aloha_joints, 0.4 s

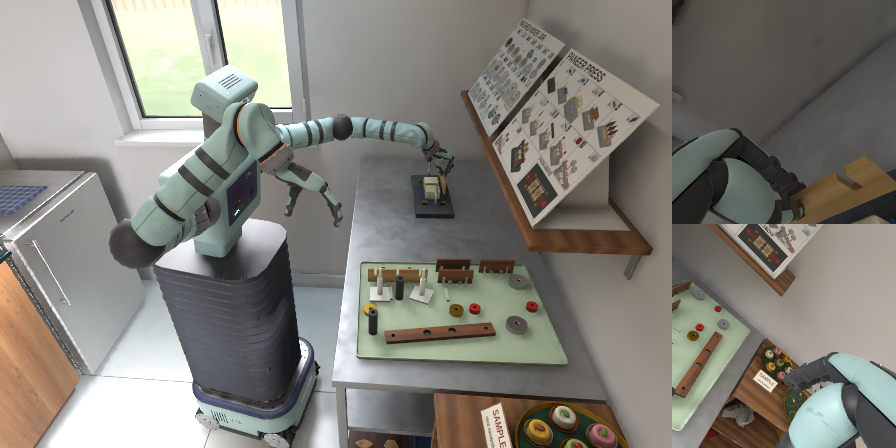R joints 113 92 -58 100 137 -118 77, 456 -327 436, 0 0 -100, 100 0 0, 81, tips 13 -10 103, 18 89 104, 3 90 105. L joints 72 68 -58 60 75 -70 66, 667 506 121, 5 10 -99, -85 -51 -9, 0, tips 10 -30 104, 20 -40 105, 7 -45 105. Torso joints 231. Base. Camera 706 -945 874, -26 78 -57, 96 29 -4
[1.263, 1.182, -1.019, 1.051, 1.306, -1.223, 1.148, 0.00, 0.010, -0.030, 0.104, 0.020, -0.040, 0.105, 0.007, -0.045, 0.105, 1.979, 1.604, -1.008, 1.742, 2.389, -2.065, 1.343, 1.00, 0.013, -0.010, 0.103, 0.018, 0.089, 0.104, 0.003, 0.090, 0.105, 0.231, 0.000, 0.000, 0.000]

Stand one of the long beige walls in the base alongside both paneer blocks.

[1.224, 1.167, -1.033, 1.063, 1.242, -1.184, 1.182, 0.00, 0.014, -0.050, 0.096, 0.018, -0.034, 0.102, 0.004, -0.035, 0.100, 1.978, 1.604, -1.008, 1.742, 2.390, -2.065, 1.343, 1.00, 0.013, -0.010, 0.103, 0.018, 0.089, 0.104, 0.003, 0.090, 0.105, 0.231, 0.000, 0.000, 0.000]
